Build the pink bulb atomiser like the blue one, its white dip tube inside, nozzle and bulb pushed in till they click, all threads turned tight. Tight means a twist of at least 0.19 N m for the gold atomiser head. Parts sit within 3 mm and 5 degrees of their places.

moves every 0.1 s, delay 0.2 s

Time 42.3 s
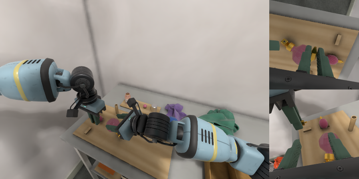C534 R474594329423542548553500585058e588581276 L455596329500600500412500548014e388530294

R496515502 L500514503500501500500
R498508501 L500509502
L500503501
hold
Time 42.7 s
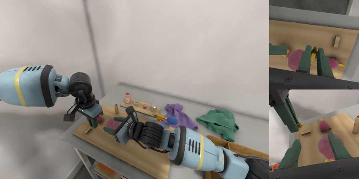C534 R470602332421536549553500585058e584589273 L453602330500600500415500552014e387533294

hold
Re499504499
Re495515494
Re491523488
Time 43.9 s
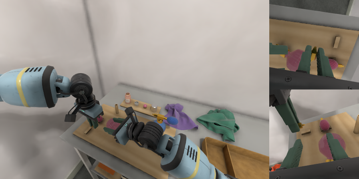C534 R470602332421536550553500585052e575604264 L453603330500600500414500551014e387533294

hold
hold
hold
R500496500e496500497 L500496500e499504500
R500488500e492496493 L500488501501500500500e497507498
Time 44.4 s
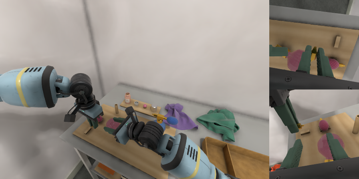C534 R470602332421536550553500585052e575604264 L453603330500600500415500552014e387533294

R499479500501500500500e490488491 L500479501e497503497
R500473501e491481492 L500473500501500500500e499497496
R500471501501500499500e492478493 L500471500e500493495
R500473500e494476494 L500474500501500500500e501490495
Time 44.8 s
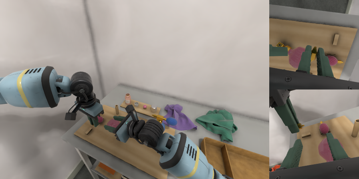C534 R471601334421535550553499585052e573606263 L453602332500600501415500552014e386539295

R500478500e496476493 L501478500e502488495
R500480500e497475493 L501480500e503487494
R500481500e497474492 L500481500e504486493
R500481499e497473491 L500481500e504486492
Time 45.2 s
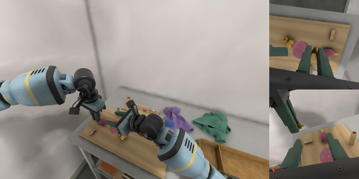C534 R472600340421536550553498585052e571607267 L455601338500600502415499552014e387546299

R500486499e497474490 L500485499e506489492
R500493500499500501500e496476488 L500493499499500500500e508492491
R500504499498500501500e496487490 L500503499498500500500e507502494
R500507499498500500500e498498495 L500506499
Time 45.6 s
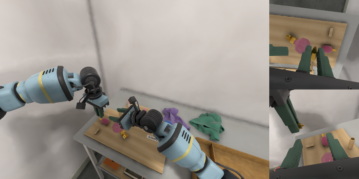C534 R473603349421535550553498585052e571606272 L456603347500600502415499552014e391551304

hold
hold
hold
R502499500503499497500 L500500503500494500500
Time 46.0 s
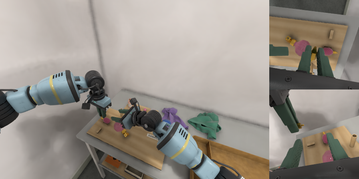C534 R474609353421536549553501585052e571607273 L457609351500600499415500552014e393556307

R502501500506498494500 L499502506500486500500
R503503500509496491500 L499503510500477500500
R503505498513493488500 L498504513500470500500
R505506498517490483500 L498505515500465500500
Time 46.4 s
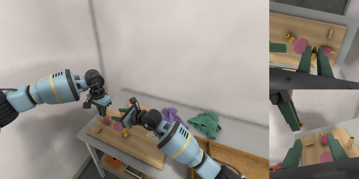C534 R474608353422537550552494585052e572606274 L456609352500600500410500543014e394556307

R506508498520488479500 L498505516501462500500
R507510498524485475500 L498505516501461501500
R508512498526482472500 L497506517501460501500
R508513498526480471500 L497506517501460500500
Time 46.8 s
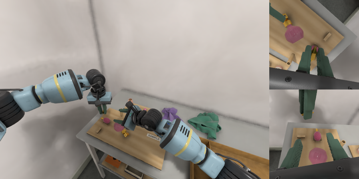C534 R476611352425544549534462586052e576601277 L456611358500600500400500494014e397557309

R508515498526479470500 L498506516501461500500
R507516498526477469500 L497506516501461500500
R507516498525475470500 L497506517501461500500
R508516499523474470500 L497506517501460500500
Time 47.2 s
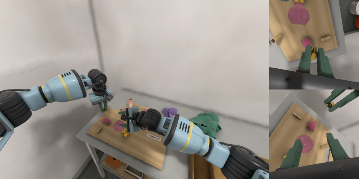C534 R479617351433556549486426565052e581591283 L455614366500600500422500438014e401559311

R507517499522473470500 L498506516500460500500
R506517499521471470500 L498505516500461500500
R506518499520470471500 L497506516501461500500
R506518499518470472500 L497506517501461500500
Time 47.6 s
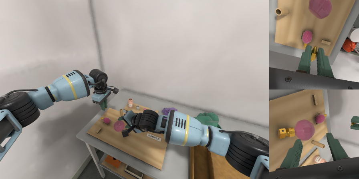C534 R482625350443567547433429521052e582579289 L453617373500600500471500404014e406561312

R506518500516471473500 L498506517501461500500
R504516500514472476500 L498505517501461501500
R504514500511475479500 L497505516501461501500
R503512500509480483500 L498505515501463500500
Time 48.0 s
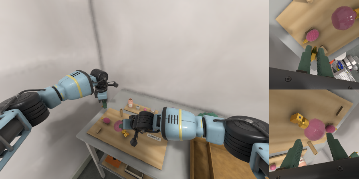C534 R485633350454577544412465469052e577568294 L452620380500600500530500405014e412562315

R502509500507484486500 L498505514501468500500
R501507500505488490500 L498504510501476500500
R501504501503492494500 L499502507501484500500
R501502500501496497500 L500501503500492500500
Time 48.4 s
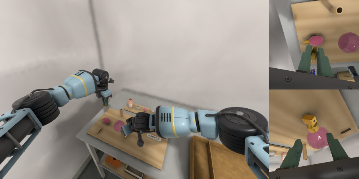C534 R486639350461582542422494438052e571563296 L451622387500600500575500434014e420563316

L500500501
R500500500 L500499500
hold
R499501500
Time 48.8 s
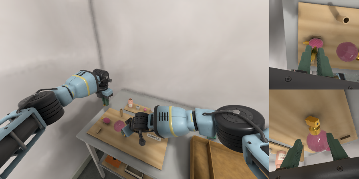C534 R486640350463583541426501432052e569562296 L451623388500600500584500446014e423563317

R496506503498500498500
R493512506496500497500
R491516509496500496500
R491519510496500496500
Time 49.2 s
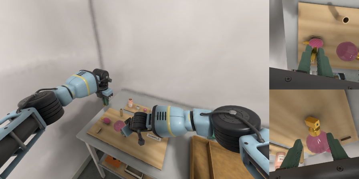C534 R486641350464584540426501432052e567562296 L451623388500600500584500446014e423563317

R492519509
R493517507499500499500
R495515506
R495513505
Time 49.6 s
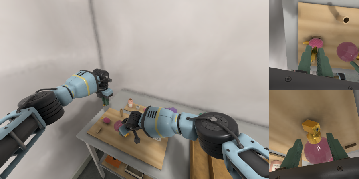C534 R482650355468588535427500432052e557568295 L451623388500600500584500446014e423563317

R497508503
hold
hold
hold
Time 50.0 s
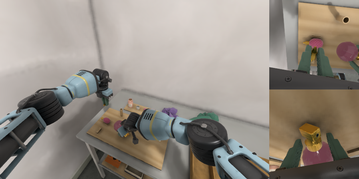C534 R480655356468588535426500432052e552573294 L451623388500600500584500446014e423563317

R500500500500500500468
hold
hold
hold
hold
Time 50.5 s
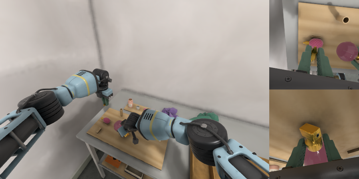C534 R480655356468588535427500432029e552573294 L451623388500600500584500446014e423563317

hold
R500497500
R500494500
R500490501
R500487500500501501500
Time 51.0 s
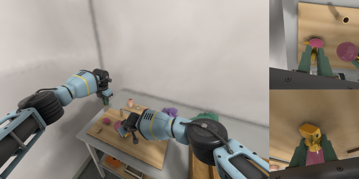C534 R480654356468588534427500432029e552573294 L451623388500600500584500446014e423563317

R500484499499505504500
R500482499496510509500
R498480498491518517500
R497479497487525523500
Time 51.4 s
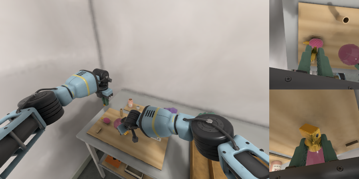C534 R480649356467588535423496436029e554570295 L451623388500600500584500446014e423563317

R497480495483528527500
R497481494481529528500
R498483494478529528500
R497485493476528528500
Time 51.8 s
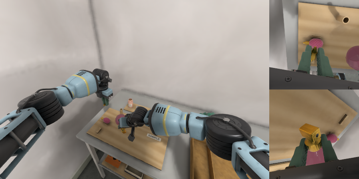C534 R479640355450580532414457473029e564569295 L451623388500600500584500446014e423563317

R497488493474526527500
R497490493472525527500e516518491
R498493493470523526500e513520490
R498495493469521525500
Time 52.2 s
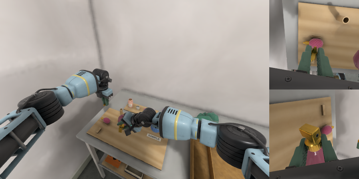C534 R477633352432567529439426529029e574576292 L451623388500600500584500446014e423563317

R498498493468519525500
R499500494467518524500
R499502495466515522500
R498503495467513521500
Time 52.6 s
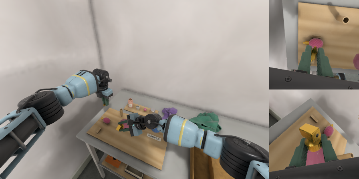C534 R477631349417551523484438577029e579586287 L451623388500600500584500446014e423563317

R498504496471510518500
R498504497475508515500
R499504498480505511500
R500505498486503508500
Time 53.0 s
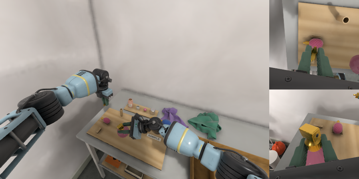C534 R476633347408534519512480597029e577597280 L451623388500600500584500446014e423563317

R500503499493502504500
R499502499
hold
hold
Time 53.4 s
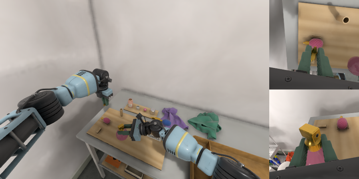C534 R476634347406528517518500598029e574601278 L451623388500600500584500446014e423563317

hold
R500501500
R500503500
R500505500
R500506500
R500505500
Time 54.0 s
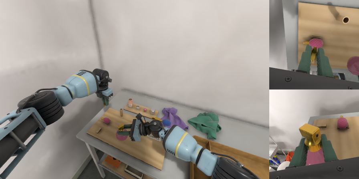C534 R476635347406528517518499598029e574601278 L451623388500600500584500446014e423563317

R500505500
R501504500
R500503499
R500503500
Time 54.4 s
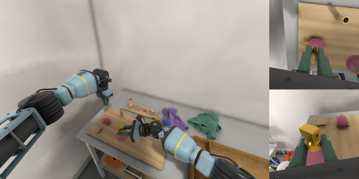C534 R476638347406528517518499598029e572602277 L451623388500600500584500446014e423563317

R500503500
R500503500
R500503500
R500503500
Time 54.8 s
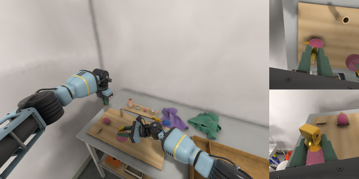C534 R476639347406528517518499598029e571603277 L451623388500600500584500446014e423563317

R500500500
hold
hold
hold
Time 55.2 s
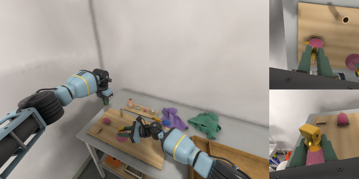C534 R476640347406528517518499598029e571603277 L451623388500600500584500446014e423563317

hold
hold
R500500500500500500529
hold
hold
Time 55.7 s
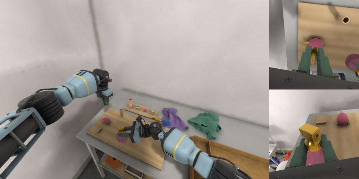C534 R476640347406528517518499598030e571603277 L451623388500600500584500446014e423563317

hold
hold
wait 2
R500500500500502500500
R500500500500506500500
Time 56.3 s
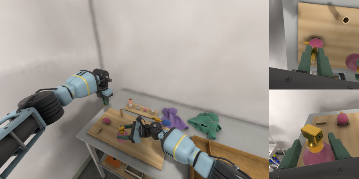C534 R476640347406528517518499598058e571603277 L451623388500600500584500446014e423563317

R500500501500514500500
R500500503500521501500
R501499503501523501500
R500497502501520502500
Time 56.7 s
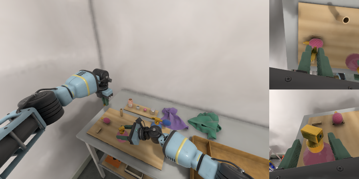C534 R476640347409528531532500595058e574604275 L451623388500600500584500446014e423563317

R500496502501517502500
R501499502501516501500e500472521
R503499504501518501500
R502501502501522501500
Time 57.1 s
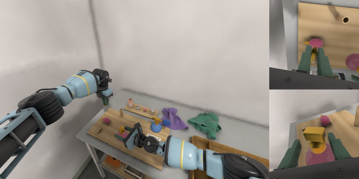C534 R476639348421526556558500582058e580597279 L451623388500600500584500446014e423563317

R503500502501523500500
R502500501501518500500
R501500501501511500500
R500500501500505500500
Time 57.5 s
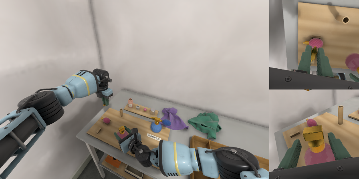C534 R477639349442525577580500560058e576594283 L451623388500600500584500446014e423563317

hold
hold
hold
R501501502500500500462
R502502503
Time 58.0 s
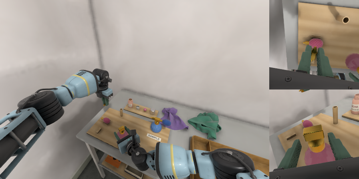C534 R477639349447525581584500554058e573595282 L451623388500600500584500446014e423563317

R502502502
hold
hold
L501500499
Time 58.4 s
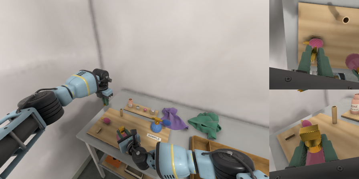C534 R478640350447525581584500554029e573595282 L451623388500600500584500446014e423563317

R500500500500498500500 L507501494500501500500
R500501499500496500500 L515503488500502500500
R499501499500492499500 L526506479500504500500
R499501499500489499500 L536507471500505500500
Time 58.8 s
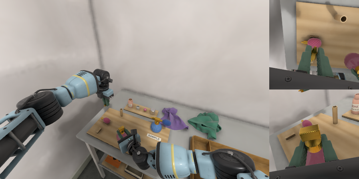C534 R478640350446524580583501556029e574595282 L453623387500600500584500445014e422563317

R500501499500489500500 L544508465499506500500
R500501499500489499500 L547509463499506500500
R501501499500491499500 L547509462500507499500
R501501499500494499500 L544508465500507499500
